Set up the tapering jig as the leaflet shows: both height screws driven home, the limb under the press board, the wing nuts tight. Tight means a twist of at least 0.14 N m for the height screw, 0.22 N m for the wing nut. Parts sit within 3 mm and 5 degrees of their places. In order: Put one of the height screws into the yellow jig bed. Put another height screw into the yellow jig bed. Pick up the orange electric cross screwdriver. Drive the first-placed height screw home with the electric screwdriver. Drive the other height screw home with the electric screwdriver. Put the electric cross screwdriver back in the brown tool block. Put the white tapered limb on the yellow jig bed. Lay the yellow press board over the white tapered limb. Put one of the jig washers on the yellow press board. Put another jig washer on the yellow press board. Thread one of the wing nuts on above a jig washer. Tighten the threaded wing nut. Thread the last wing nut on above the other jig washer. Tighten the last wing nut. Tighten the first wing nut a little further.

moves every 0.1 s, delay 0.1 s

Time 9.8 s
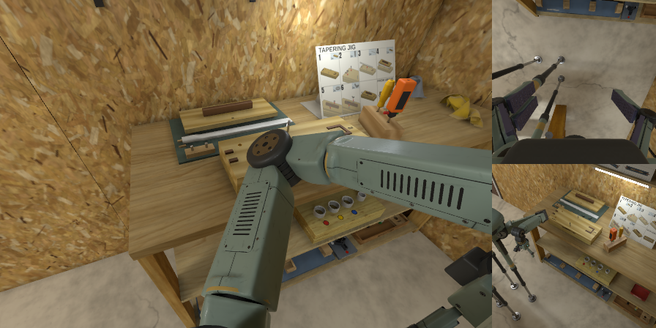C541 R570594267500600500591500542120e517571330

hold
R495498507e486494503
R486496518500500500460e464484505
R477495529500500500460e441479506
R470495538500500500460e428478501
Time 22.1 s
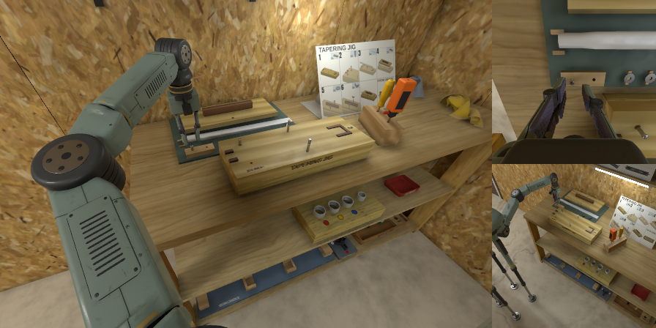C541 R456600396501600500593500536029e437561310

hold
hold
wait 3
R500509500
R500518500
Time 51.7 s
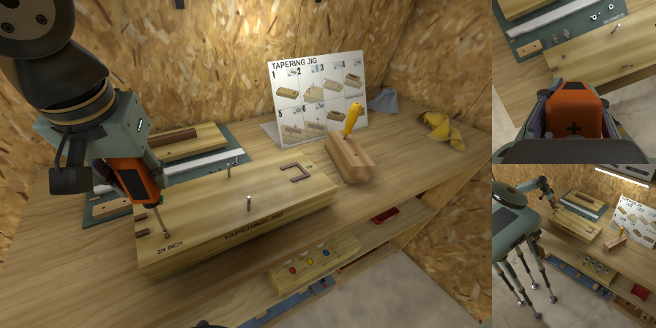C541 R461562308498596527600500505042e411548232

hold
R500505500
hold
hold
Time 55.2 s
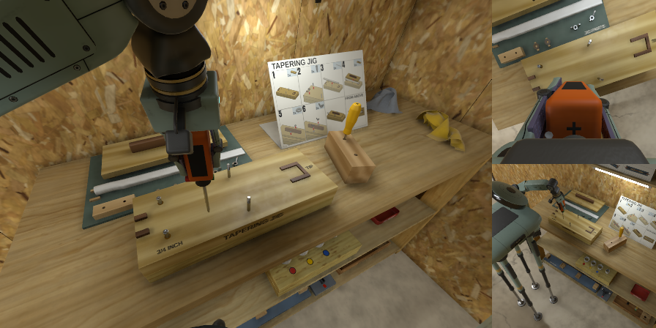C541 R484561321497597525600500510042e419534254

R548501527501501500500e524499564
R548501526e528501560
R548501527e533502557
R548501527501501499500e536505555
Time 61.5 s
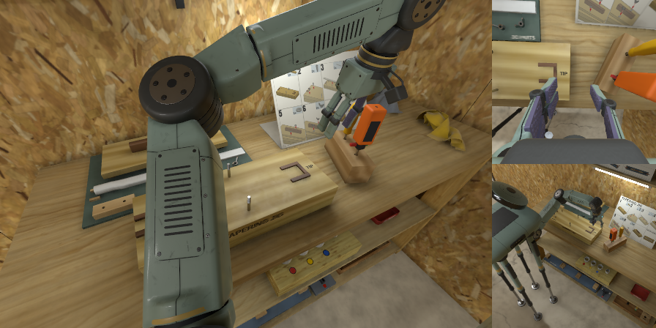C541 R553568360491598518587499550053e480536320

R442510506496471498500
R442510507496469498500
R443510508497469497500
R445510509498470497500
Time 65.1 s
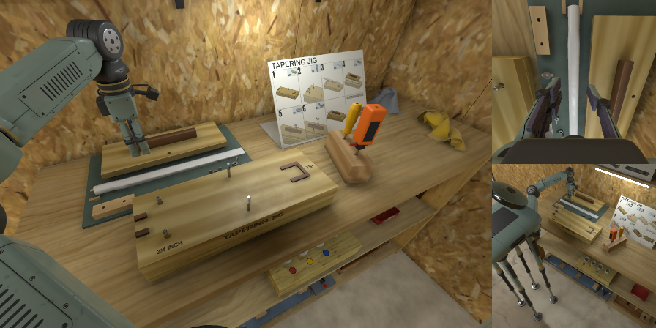C541 R429587366500600500457500590046e418550279

hold
hold
hold
hold
R500513500
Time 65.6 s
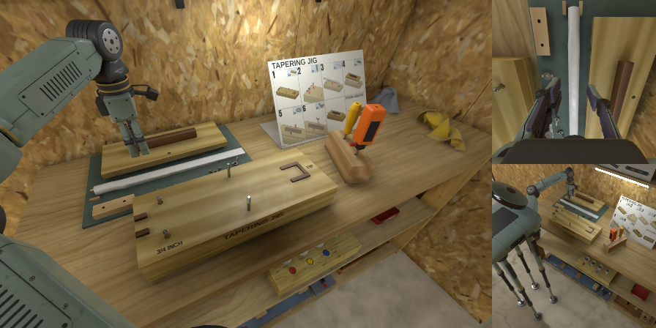C541 R429587366500600500457500591046e418550280

R500527500
R500537500
R500538500
R500538500
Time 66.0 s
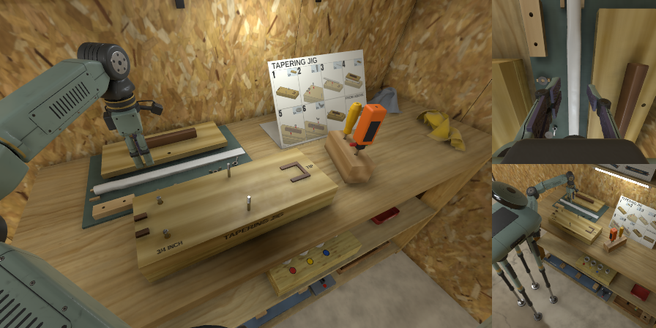C541 R429598366500600500457500591046e416555279

R501536500
R500530500
R500523500
R500512500
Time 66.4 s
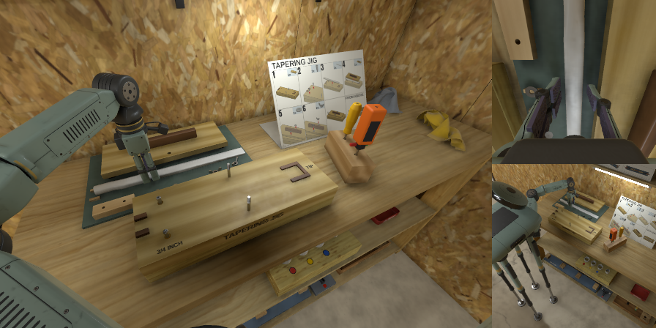C541 R429612366500600500458500591046e413562278

hold
R500500500
R500500500500500500460
R500500500500500499460
R500500500500500500460
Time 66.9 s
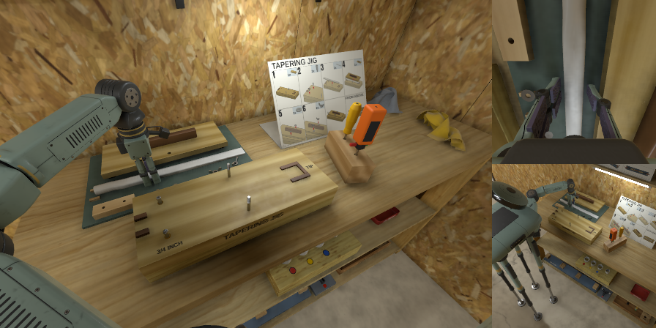C541 R429614366500600500457500591045e413563278

R500500500500500500460
R500500500500500500465
hold
hold
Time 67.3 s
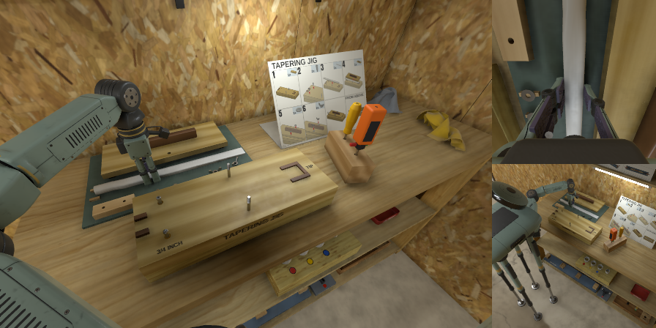C541 R429614366500600500457500591032e413563278

hold
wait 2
R500487500
R503474499
R511462495
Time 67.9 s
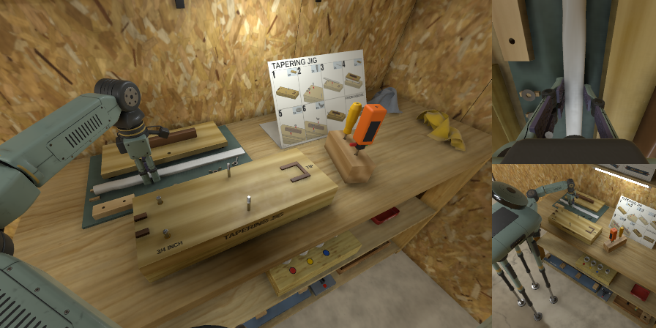C541 R429613366500600500457500590031e413562277

R519456489e504481497
R527457484
R532461478
R535469473
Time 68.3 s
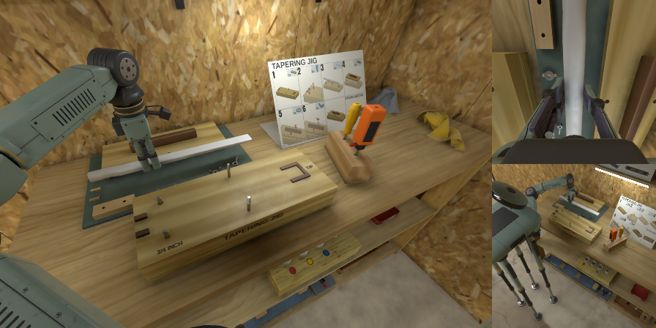C541 R437596362500600501457499591031e415555276

R537474469
R537479465
R537484462
R535490458
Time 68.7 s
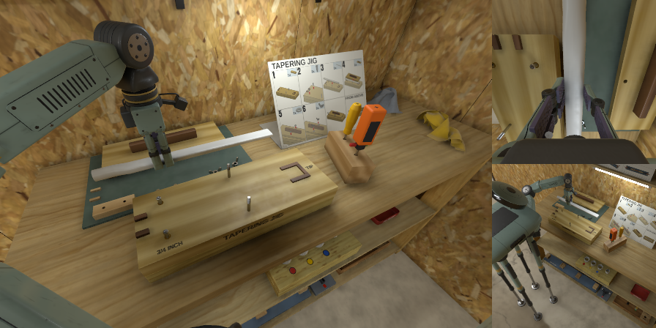C541 R451585349499600501457499590031e415548270

R532498457
R528507457
R523515460
R514519473
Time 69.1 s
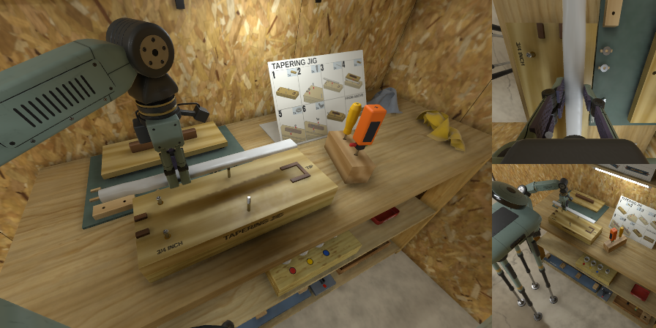C541 R466584330499600501457499590031e413546258

R507520486
R502512496
R501504499
R500500499
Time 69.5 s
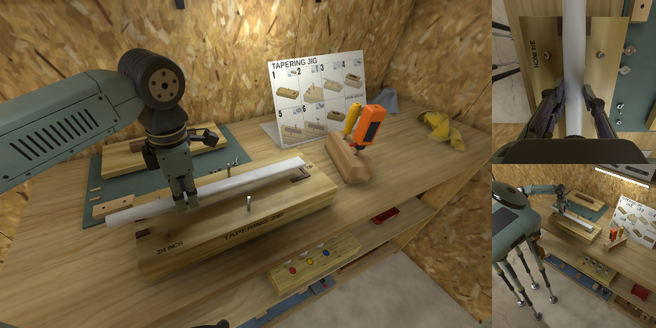C541 R469590324500600500457500590031e412548256

hold
hold
hold
hold
R500506500
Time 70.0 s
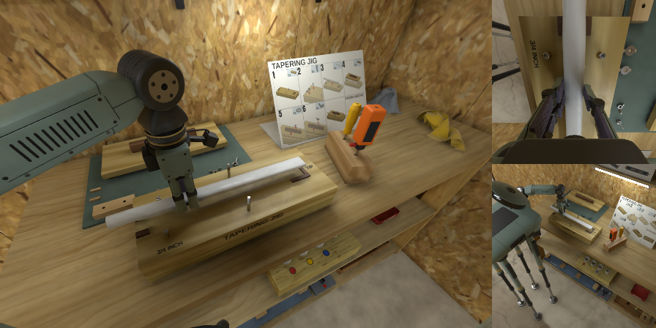C541 R469591324500600500457500590031e412548256

R500513501
R500514501
R500510500
R500508500
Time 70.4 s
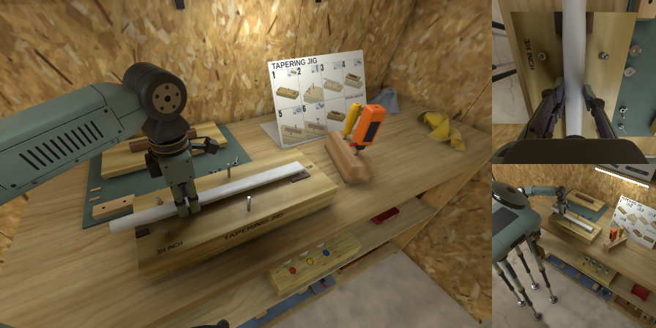C541 R469595324500600500457500590031e411550256

R500508500
R500505500
hold
hold
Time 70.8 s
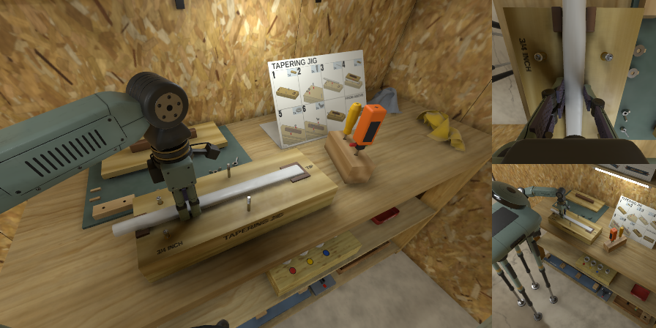C541 R469598324500600500457500591031e411551256

R500500500500500500519
hold
hold
hold
hold
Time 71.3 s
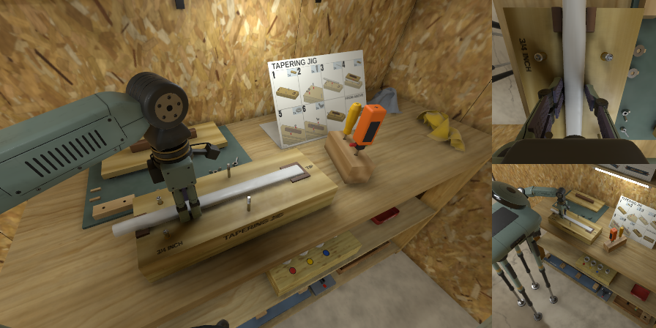C541 R469598324500600500457500591044e411551256

hold
hold
hold
R500490500
R499479501
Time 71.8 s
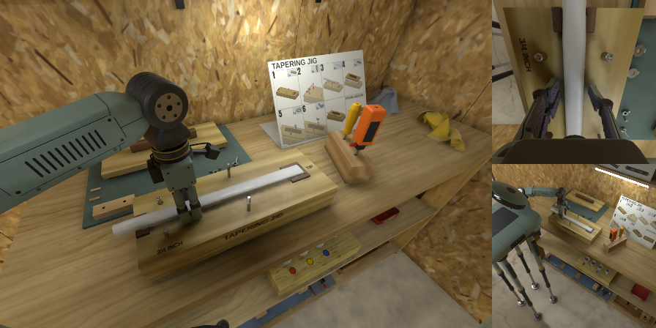C541 R469598324500600500457500591051e411551256

R496474508
R492477518500500500495
R485485531
R480493542
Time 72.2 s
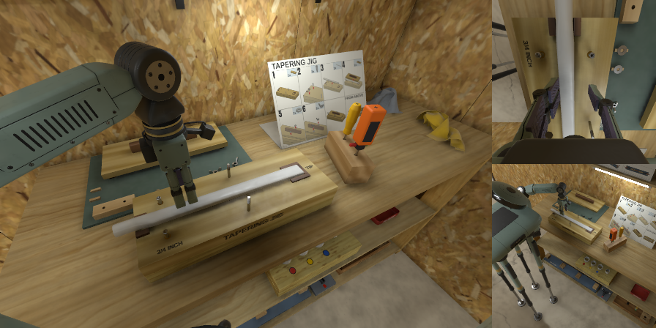C541 R465587331500600500457500591047e413547261

R477499547
R477503547
R477504548
R477505547
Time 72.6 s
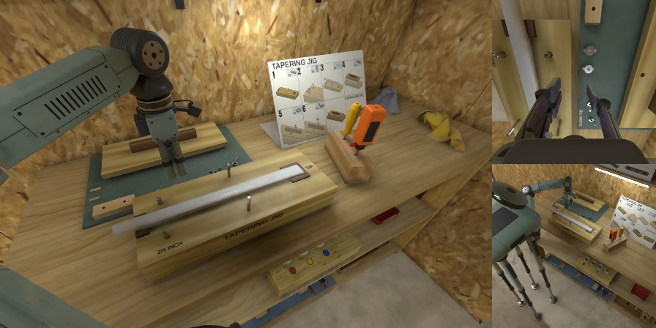C541 R457587349501600499458501591046e415548270

R477506547
R477507546
R477507548
R477508548
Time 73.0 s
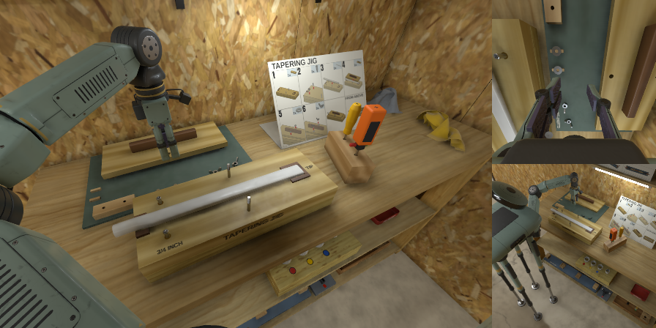C541 R446590371501600499457501590046e422551287

R478508547
R477507547
R479506545
R480506542
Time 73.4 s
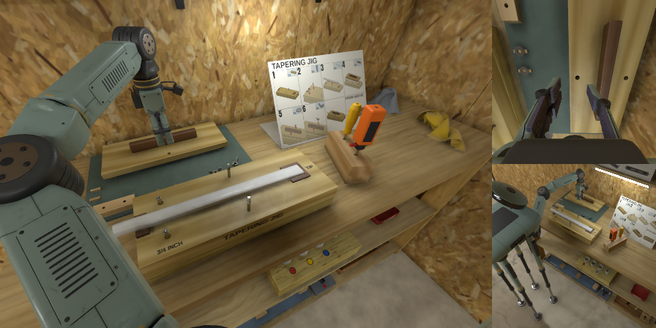C541 R438592388501600499457501590046e429554299

R484505533
R489504522
R494502512
hold
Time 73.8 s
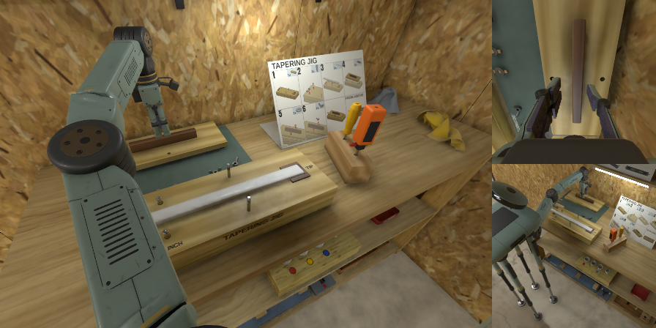C541 R432594400501600499457501590046e445556314

hold
hold
hold
hold
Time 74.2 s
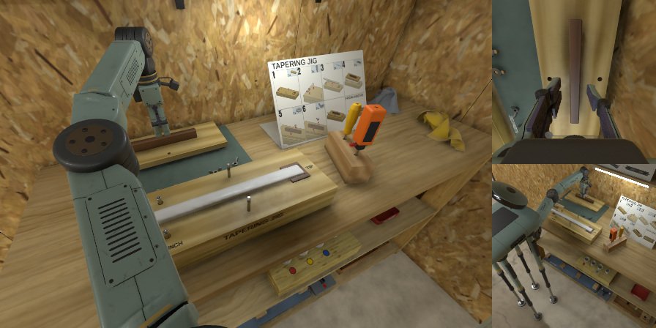C541 R432594401500600500457500591046e444556314

hold
R500512500
R500523501
R499528502
R499523501
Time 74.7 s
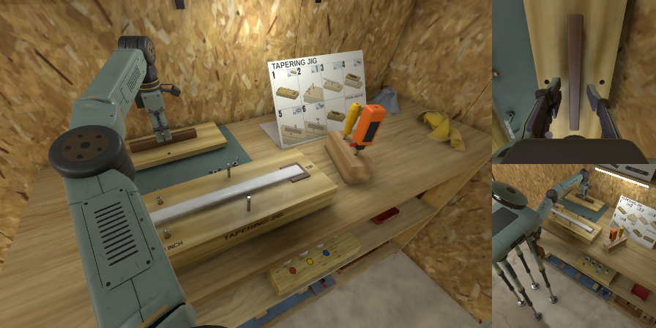C541 R432601401500600500457500591046e442559313

R500514500
hold
hold
R500499500500500500460
R500499500500500500460
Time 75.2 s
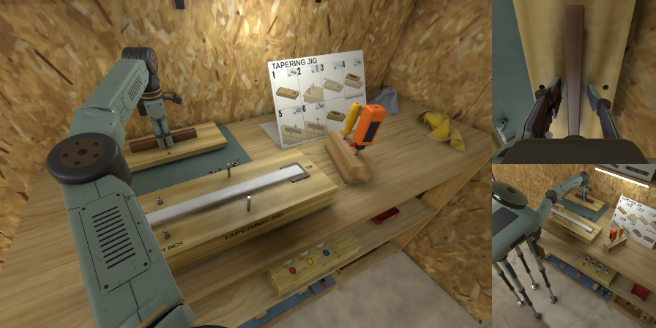C541 R432606401500600500457500590046e440562313

R500500500500500500460
R500500500500500500460
R500500500500500500465
hold
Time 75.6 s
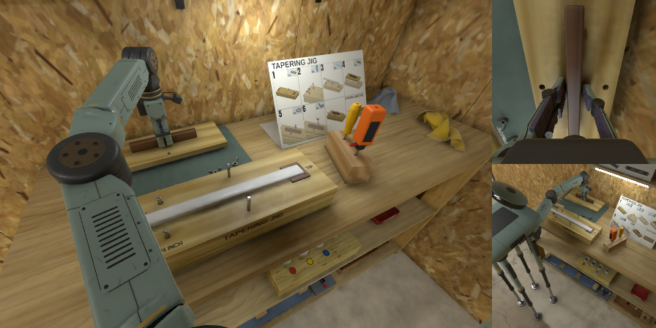C541 R432605401500600500457500590027e440562313

hold
hold
hold
hold
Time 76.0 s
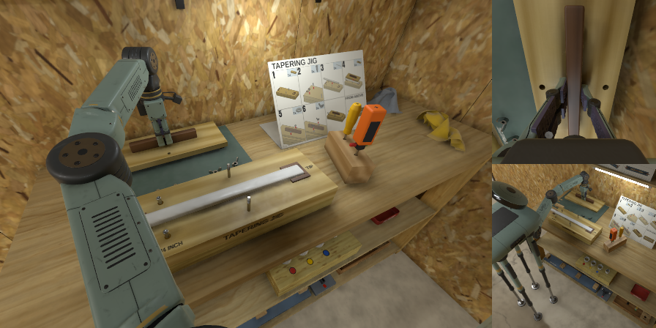C541 R432605401500600500457500590022e440562313

R503489498
R508478493
R517469485
R525466477
R531468473
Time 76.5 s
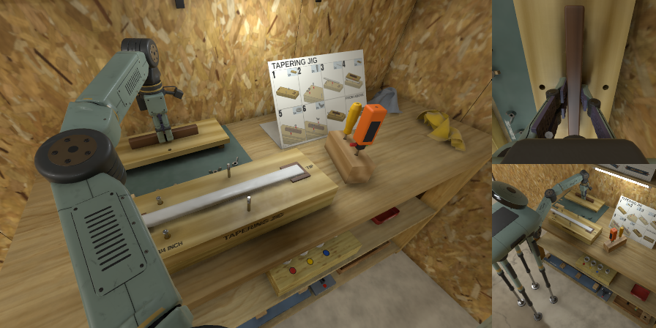C541 R435599398499600500457500590022e438558310

R532472471
R533475471
R534476470499501500500
R534478470
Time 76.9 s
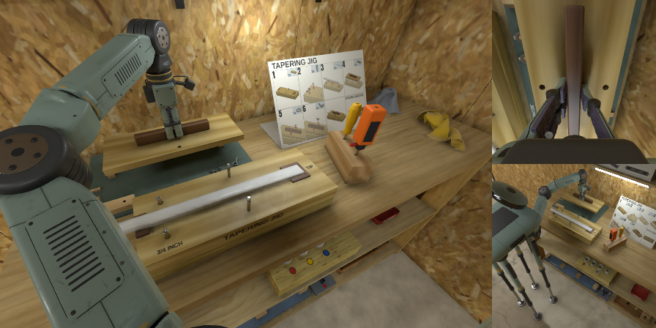C541 R450587385499600501457499590022e431549299

R534479470
R534480470
R535481470499500500500
R536483469
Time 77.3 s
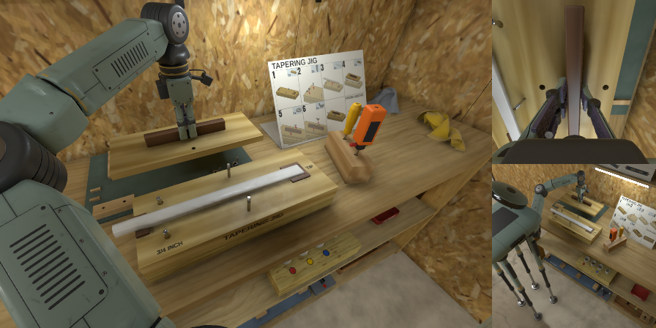C541 R462580374499600500457499590022e430545294

R536485469
R537487468
R537490468
R535495469
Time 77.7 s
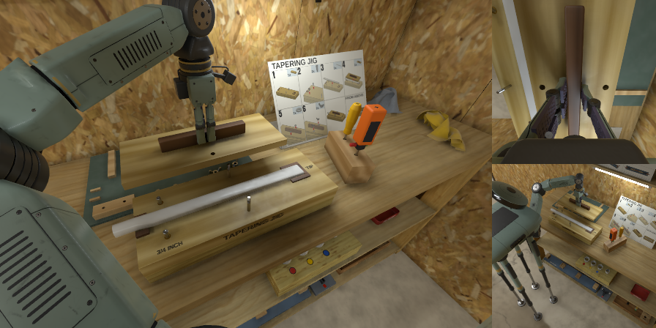C541 R480575359498600500457500590022e430539289

R532501472500500500500
R523508480
R513511489
R506507496
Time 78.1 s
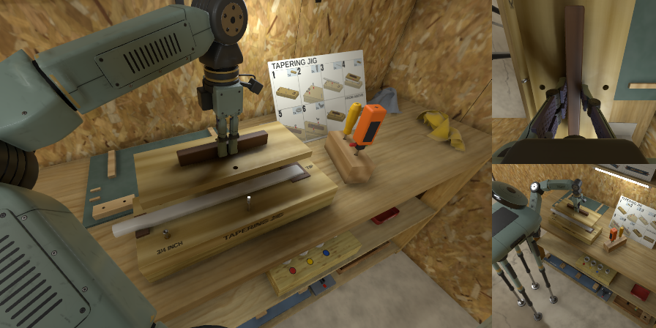C541 R490576349497600500457499590022e430538288

hold
hold
R500498500
hold
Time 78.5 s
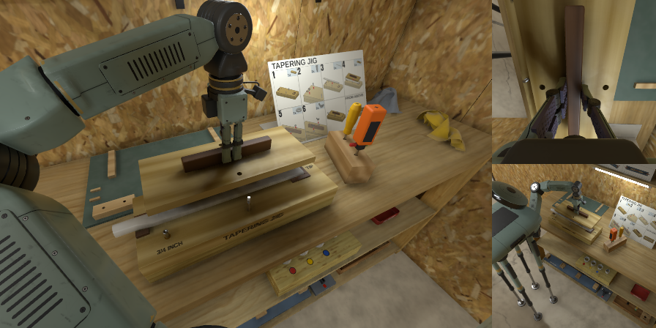C541 R492578348498600499457500590022e429538288

hold
hold
R505497490e498505501
R509497481499500500500e496510503
R510497477e496506500
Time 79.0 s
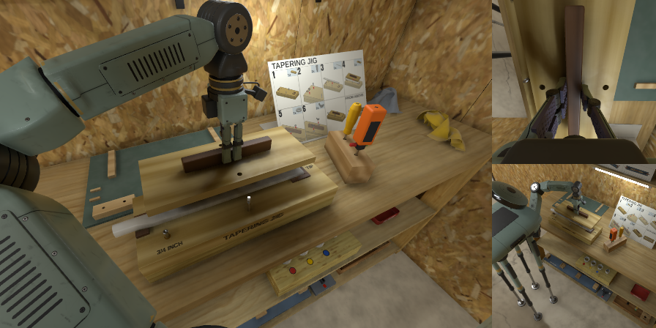C541 R492578347498600499457500590022e429539288

R510498479
R508498483
R504498490
R502499495
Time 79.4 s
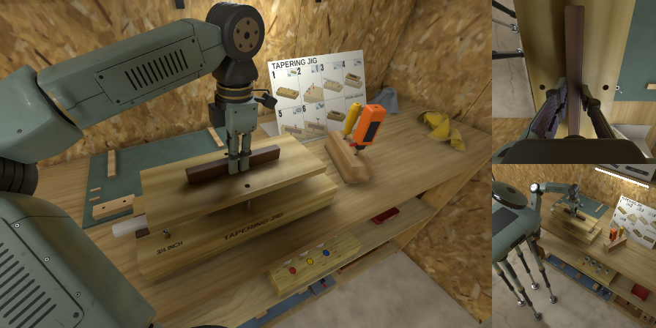C541 R496579338498600499457500590022e427541287

R501500498
hold
hold
hold
